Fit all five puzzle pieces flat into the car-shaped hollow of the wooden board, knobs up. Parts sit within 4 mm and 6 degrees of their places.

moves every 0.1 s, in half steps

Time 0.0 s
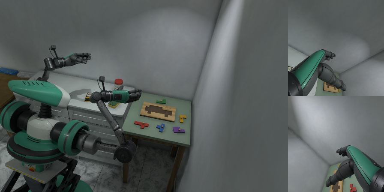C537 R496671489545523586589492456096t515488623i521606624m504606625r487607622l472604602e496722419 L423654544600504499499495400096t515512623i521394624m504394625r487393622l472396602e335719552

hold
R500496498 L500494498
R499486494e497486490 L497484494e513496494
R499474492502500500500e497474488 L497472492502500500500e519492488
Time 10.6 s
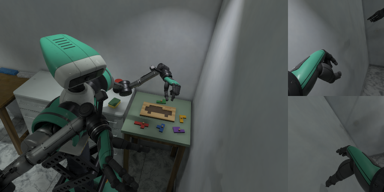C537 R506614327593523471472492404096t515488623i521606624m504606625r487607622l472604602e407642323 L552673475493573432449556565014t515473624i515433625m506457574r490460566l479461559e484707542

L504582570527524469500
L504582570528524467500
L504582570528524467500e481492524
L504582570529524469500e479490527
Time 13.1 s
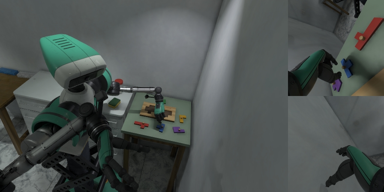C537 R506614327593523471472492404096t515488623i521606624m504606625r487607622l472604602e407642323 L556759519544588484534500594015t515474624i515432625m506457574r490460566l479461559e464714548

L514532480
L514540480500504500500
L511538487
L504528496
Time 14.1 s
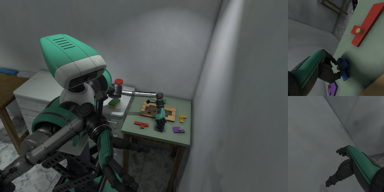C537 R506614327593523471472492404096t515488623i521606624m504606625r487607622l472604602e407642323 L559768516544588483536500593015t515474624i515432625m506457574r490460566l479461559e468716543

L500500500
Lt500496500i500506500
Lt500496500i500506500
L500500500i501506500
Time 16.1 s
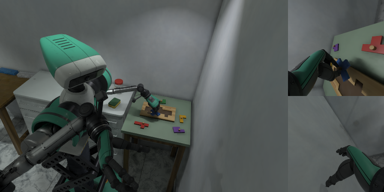C537 R506614327593523471472492404096t515488623i521606624m504606625r487607622l472604602e407642323 L545754544535590528428506570002t515467624i516444626m506456564r491459557l479459552e431721540

L474502555498434498500
L476502553498438498500e489530437
L479506549500446500500t502488496r499499499
L482512540500464500500
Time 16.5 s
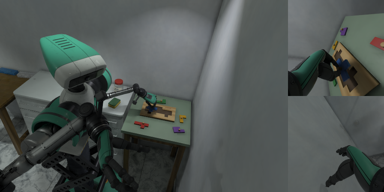C537 R506614327593523471472492404096t515488623i521606624m504606625r487607622l472604602e407642323 L539754556521590538406508533003t515467624i516444626m506455563r490458557l478458551e427726529

L486518534500478500500
L490522521
L497522508
L500514502
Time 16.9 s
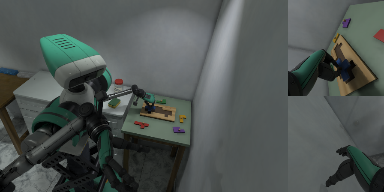C537 R506614327593523471472492404096t515488623i521606624m504606625r487607622l472604602e407642323 L537758561517590540403508523003t515467624i516443626m506455563r490458556l478458551e426727526

L500508500
hold
L500502498
hold
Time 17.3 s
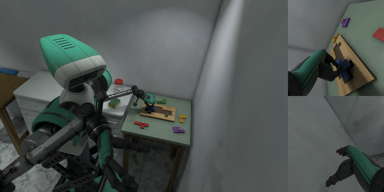C537 R506614327593523471472492404096t515488623i521606624m504606625r487607622l472604602e407642323 L537760561517590540403508523003t515467624i516443626m506455563r490458556l478458551e426727526

hold
hold
L500502500496500502500
L502504500491502505500
hold
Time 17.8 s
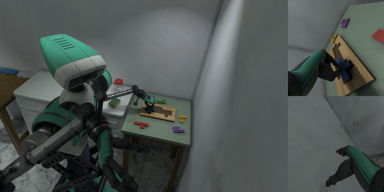C537 R506614327593523471472492404096t515488623i521606624m504606625r487607622l472604602e407642323 L537760560515592537403507524003t515467624i516443626m506455563r490458556l478458551e427727527

L500504500
L498506500
L498510500
L500510500
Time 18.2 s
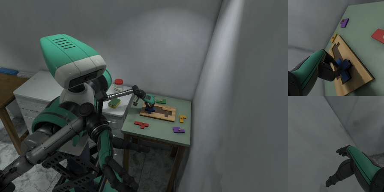C537 R506614327593523471472492404096t515488623i521606624m504606625r487607622l472604602e407642323 L537762560515592536403507524003t515467624i516443626m506455563r490458556l478458551e427727527

L500510500
L500508500
L500506500
L500504500
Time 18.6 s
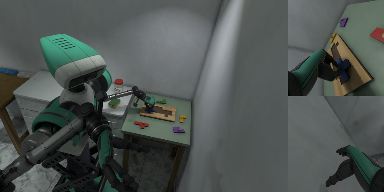C537 R506614327593523471472492404096t515488623i521606624m504606625r487607622l472604602e407642323 L537763560515592536403507524003t515467624i516443626m506455563r490458556l478458551e427727527

L498504500
hold
L496502500
L498502500500500502500
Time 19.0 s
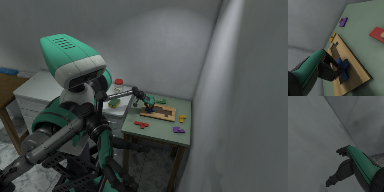C537 R506614327593523471472492404096t515488623i521606624m504606625r487607622l472604602e407642323 L537764560515592536403507524003t515467624i516443626m506455563r490458556l478458551e427727527

L500504500503500506500
L504506496507500509500
L503508494509500511500
L502508496
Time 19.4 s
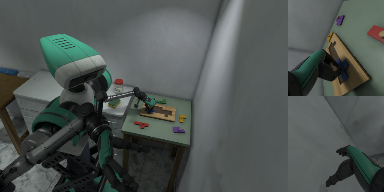C537 R506614327593523471472492404096t515488623i521606624m504606625r487607622l472604602e407642323 L537765560509591541403499524002t515466624i516443626m506455563r490458556l478458551e429728527

hold
L500502498
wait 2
Lt501492498i501509497
L500500500t500497499i500503499
L500498500t500501500i500499500
L500496500t500501500i500499500
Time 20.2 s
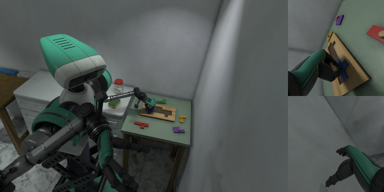C537 R506614327593523471472492404096t515488623i521606624m504606625r487607622l472604602e407642323 L537766560509591541403499524005t514468624i516441626m506455563r490458556l478458551e429728527

L500494500t501502500i500498500
L502488500t501502500i500498500
L506466499502498500500t500506500i499493500m500500502r500501501l500501501
L520446496t500506500i499491499m500500504r500503503l500502504
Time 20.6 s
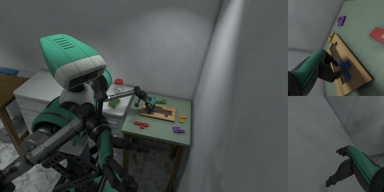C537 R506614327593523471472492404096t515488623i521606624m504606625r487607622l472604602e407642323 L538761560509591541403499523011t515472624i515437626m506455564r490458557l478459552e430728527

L559450483502492500500t500504500m500500505r500501506l500501503
L598466473504484500500m500501507r500501505l501502504e605516484
L621484466506478499500i500499500m500501506l501502503
L627494464508478499500r500500502l501501503
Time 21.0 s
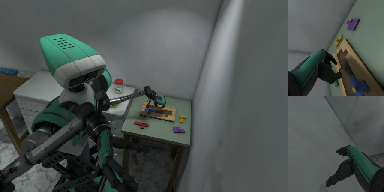C537 R506614327593523471472492404096t515488623i521606624m504606625r487607622l472604602e407642323 L558755554504590544401499512016t515474624i515431625m507456572r490460562l478462557e448730525

L629498463508478497500m500500502r500500502
L629498463508480497500m500500502r500500502l501500502
L629500461508480497500r500500502
L625502464508480499500r500500502l500500501
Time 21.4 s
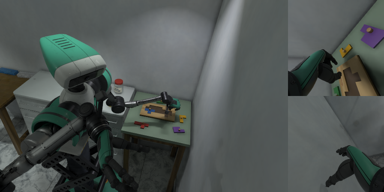C537 R506614327593523471472492404096t515488623i521606624m504606625r487607622l472604602e407642323 L584755547497587549400499496015t515474624i515432625m507457574r490460565l479462559e475725518

L611512467508482499500l500499501
L591522472506486497500
L556532482504492498500
L523532491
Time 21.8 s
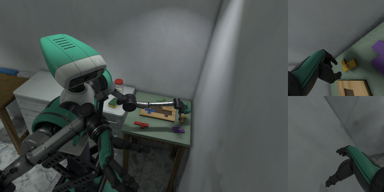C537 R507614327593523471472492404096t515488623i521606624m504606625r487607622l472604602e407642323 L600759543492585552401499487015t515474624i515432625m507457574r490460566l479461560e495714511

L506526497
L500516498
hold
hold
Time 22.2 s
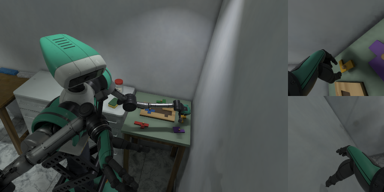C537 R506614327593523471472492404096t515488623i521606624m504606625r487607622l472604602e407642323 L600762542493585552401500487015t515474624i515432625m507457574r490460566l479461560e495713510

hold
L500514500
L500528500
L500532500
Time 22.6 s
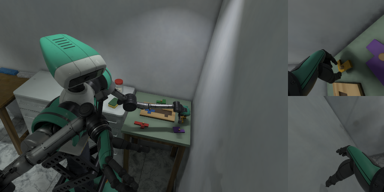C537 R506614327593523471472492404096t515488623i521606624m504606625r487607622l472604602e407642323 L600766542493585552401500487015t515474624i515432625m507457574r490460566l479461560e496713510

L500526500
L500518500
hold
L500502500
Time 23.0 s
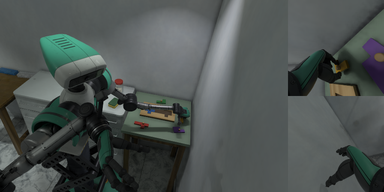C537 R506614327593523471472492404096t515488623i521606624m504606625r487607622l472604602e407642323 L601769542493585552401500488015t515474624i515432625m507457574r490460566l479461560e496712510

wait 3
Lt500496500i500504500
L500498502
Li500504500
Lt500497500i500504500
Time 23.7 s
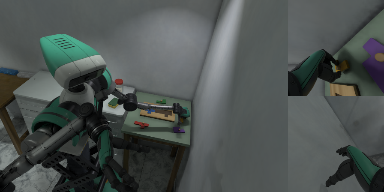C537 R506614327593523471472492404096t515488623i521606624m504606625r487607622l472604602e407642323 L601769542493585552401500488010t515471624i515435625m507457574r490460566l479461560e497712510

Lt500497500i500504500
Li500504500
Lt500497500i501505500
L498496500t500497500i501504500
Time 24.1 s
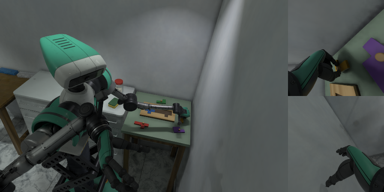C537 R506614327593523471472492404096t515488623i521606624m504606625r487607622l472604602e407642323 L601769542493585552401500488005t515468624i516440625m507456574r490460566l479461560e497712510

L498472500500504500500t500497500i501505500
L496446500500510500500t500499499i500502499
L483432510500528500500t500495498i500506497m500500499r500500498l500500499
L464438520498550500500t501490497i501510496m500500497r500500497l501500497
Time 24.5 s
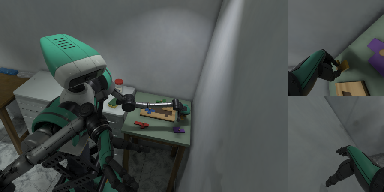C537 R507614327593523471472492404096t515488623i521606624m504606625r487607622l472604602e407642323 L599760543498585552400500497003t515468624i516442625m507456574r490460566l479461560e492716513

L447458530498562500500t501489497
L436478537500566500500m500500497r500500497l501500497
L430492542500566500500m500500497r500500497l501500497
L430498542498568500500m500500497
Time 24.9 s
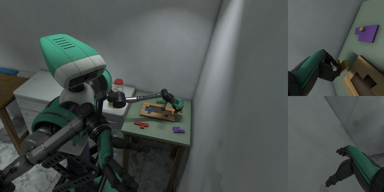C537 R506614327593523471472492404096t515488623i521606624m504606625r487607622l472604602e407642323 L588754550522585548409500541002t515466624i516442625m507456570r490460562l479461556e474722529

L430500542496568500500m500500497r500500497l500500498e431482584
L430500544496566500500e444474573
L431500546498566502500m500500497r500499497l500500498e459470561
L433498548498566502500e474468551
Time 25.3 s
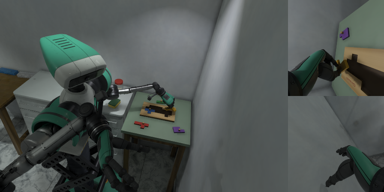C537 R506614327593523471472492404096t515488623i521606624m504606625r487607622l472604602e407642323 L574754558541585532439499579002t515466624i516442625m507456567r490460559l479461553e461717544

L433500548498566500500e489468542
L435500548496566500500m500500497r500499499l500499499e502466536
L438500543498562502500
L444502540498554502500
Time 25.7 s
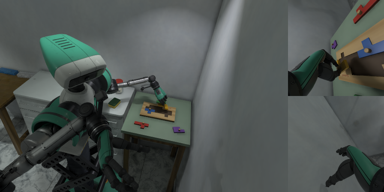C537 R506614327593523471472492404096t515488623i521606624m504606625r487607622l472604602e407642323 L561754566551585510481500598002t515466624i516442625m507456564r490459557l479460552e460711552

L451510534498538502500m500499499r499499499l500499499
L461518527498522502500
L476522517
L489520509r500498499l500499500
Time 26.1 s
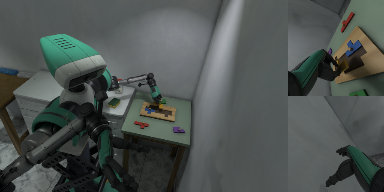C537 R506614327593523471472492404096t515488623i521606624m504606625r487607622l472604602e407642323 L553757571552586500500500600003t515466624i516442625m507455563r490458556l478459551e461708554

L496514502500500500500
L500508500
L500504500
hold
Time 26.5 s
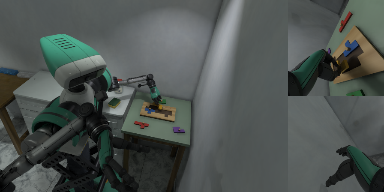C537 R506614327593523471472492404096t515488623i521606624m504606625r487607622l472604602e407642323 L553759571552586500500500600003t515466624i516442625m507455563r490457556l478458551e461708554

hold
hold
L498500500499502492500
L496502500496502484500
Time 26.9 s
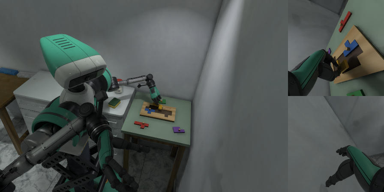C537 R507614327593523471472492404096t515488623i521606624m504606625r487607622l472604602e407642323 L553760571555584499501501600003t515466624i516442625m507455563r490457556l478458551e461709554

L494504501496504480500
L496504502496504480500
L498502502496502484500
L498502500497500488500
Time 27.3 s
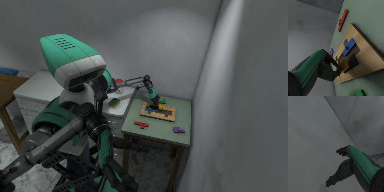C537 R506614327593523471472492404096t515488623i521606624m504606625r487607622l472604602e407642323 L552760571565576495503504600003t515466624i516442625m507455563r490457556l478458551e458711552

L498500500499500494500
hold
hold
hold
L500506500498502498500
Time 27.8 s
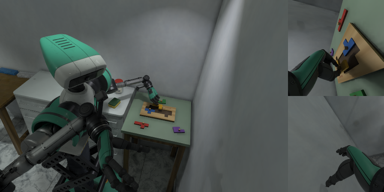C537 R506614327593523471472492404096t515488623i521606624m504606625r487607622l472604602e407642323 L552760571566575495503504600003t515466624i516442625m507455563r490457556l478458551e458712552

L500514500
L502514500
L502512498
L500510500
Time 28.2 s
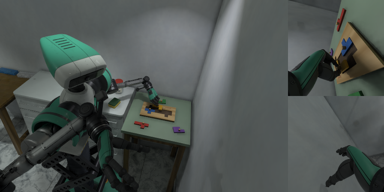C537 R506614327593523471472492404096t515488623i521606624m504606625r487607622l472604602e407642323 L552763571566575494504505600003t515466624i516442625m507455563r490457556l478458551e459712551

L498510500
L500510500
L500510500
L502510502
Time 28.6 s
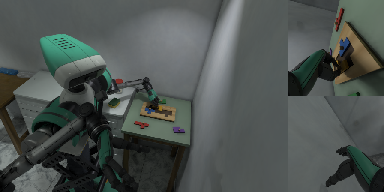C537 R506614327593523471472492404096t515488623i521606624m504606625r487607622l472604602e407642323 L552765571566575494504505600003t515466624i516442625m507455563r490457556l478458551e460712551

L502510502502500498500
L502508502
L500506500
hold
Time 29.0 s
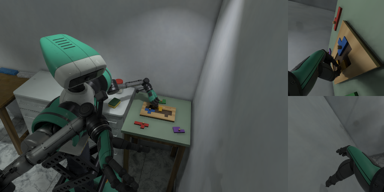C537 R506614327593523471472492404096t515488623i521606624m504606625r487607622l472604602e407642323 L553767571567574494504504600003t515466624i516442625m507455563r490457556l478458551e461712550

L500502500
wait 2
L500500500t501493498i501507498
Lt500498499i500502499
L500498500t500501500i500499500
L500496500t500501500i500499500
L500494500t500502500i500498500
L500488500t500502500i500498500
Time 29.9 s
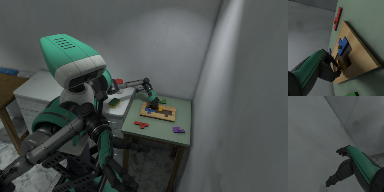C537 R506614327593523471472492404096t515488623i521606624m504606625r487607622l472604602e407642323 L553766571567574494504504600006t515468624i516440625m507455563r490457556l478458551e460712550

L497466494t500506500i499493500m500500502r500501501l500501501
L490444485502506502500r500501502l500500503
L473446457503522508500i499495500m500501507r500502506l500501504
L458460430504538514500m500503506r500501504l501502506
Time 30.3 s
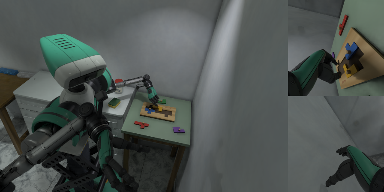C537 R506614327593523471472492404096t515488623i521606624m504606625r487607622l472604602e407642323 L549756565564576489514503599014t515474624i515433625m507456567r490458560l478459554e456712552

L448480413504548516500i500499500m499501507r500502506
L445492407506550517500t500500501m499500505r500501505l501500502
L445500406506552517500r500501503l500500502
L445500406508552515500r500500502
